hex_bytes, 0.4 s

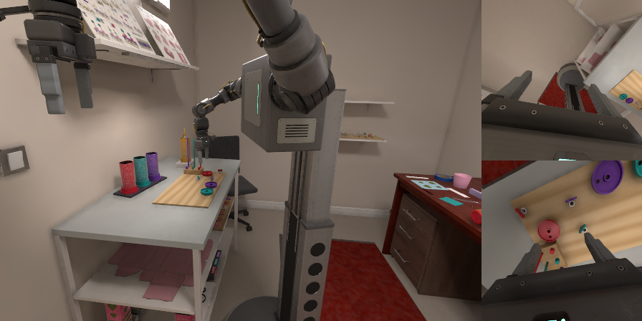R -212 404 1385, 5 100 -2, -26 0 -97, 85. L -298 31 439, 0 100 0, -21 0 98, 110. Base. Camera 1380, 1 28 96, 100 -2 0

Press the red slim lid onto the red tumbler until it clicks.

816677A4F80C7A058F3B4800800800800800800000800800800
